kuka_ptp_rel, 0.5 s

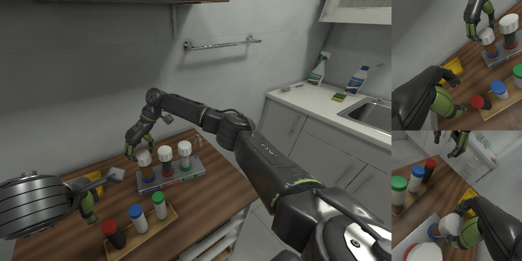R joints 82 23 -75 51 110 -81 -71, 586 -114 174, 1 -1 -100, -10 99 -1, 51, tips 15 14 124, 24 79 125, 6 80 125, -10 43 56, -22 41 51. L joints 90 31 -86 128 55 -96 93, 415 60 213, 0 0 -100, -100 0 0, 47, tips 15 -16 124, 24 -77 125, 7 -78 125, -10 -40 66, -21 -39 60. Torso joints 394. Base. Head -32 36. Camera 97 -46 618, 68 -43 -59, -53 -85 0

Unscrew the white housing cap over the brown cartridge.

R: PTP_REL {A1 2.95, A2 2.46, A3 1.68, A4 2.47, A5 0.09, A6 -2.37, A7 4.36}
R: GRIP(36.1)
L: PTP_REL {A1 -0.25, A2 -5.28, A3 0.04, A4 -8.92, A5 -0.74, A6 3.88, A7 -5.74}
L: GRIP(47.1)
